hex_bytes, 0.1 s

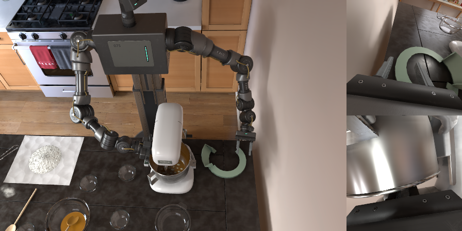R -130 1310 798, 96 25 -8, 8 1 100, 18. L 311 1483 877, -17 50 -85, -98 -2 18, 58. Base. Camera 1547, -5 78 62, 100 6 0

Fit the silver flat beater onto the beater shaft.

7F280183A800800800FF8800800800800800800791800800800
